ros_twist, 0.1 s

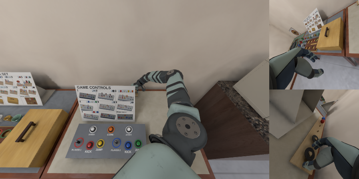R 534 -423 831, 0 0 -100, 77 63 0, 55, tips 12 5 105, 20 72 105, 5 73 105, -8 34 55. L 340 463 1114, 0 0 -100, -98 -17 0, 34, tips 13 -16 105, 20 -62 105, 5 -62 106, -8 -34 55. Base. Head -42 49. Camera 111 -52 1518, 48 -44 -76, -67 -74 0

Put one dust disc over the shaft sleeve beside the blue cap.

right_twist: {linear: {x: 0.001, y: 0.000, z: -0.008}, angular: {x: 0.00, y: 0.00, z: 0.00}}
right_gripper: {position: 0.052}
right_thumb: {thumb_x: 0.000, thumb_y: 0.000, thumb_z: 0.000}
right_index: {index_x: 0.000, index_y: 0.000, index_z: 0.000}
right_middle: {middle_x: 0.000, middle_y: 0.000, middle_z: 0.000}
right_ring: {ring_x: 0.000, ring_y: 0.000, ring_z: 0.000}
left_twist: {linear: {x: 0.000, y: 0.000, z: 0.000}, angular: {x: 0.00, y: 0.00, z: 0.00}}
left_gripper: {position: 0.034}
left_thumb: {thumb_x: 0.000, thumb_y: 0.000, thumb_z: 0.000}
left_index: {index_x: 0.000, index_y: 0.000, index_z: 0.000}
left_middle: {middle_x: 0.000, middle_y: 0.000, middle_z: 0.000}
left_ring: {ring_x: 0.000, ring_y: 0.000, ring_z: 0.000}
cmd_vel: {linear: {x: 0.000, y: 0.000}, angular: {z: 0.00}}
head: {pan: 0.00, tilt: 0.00}
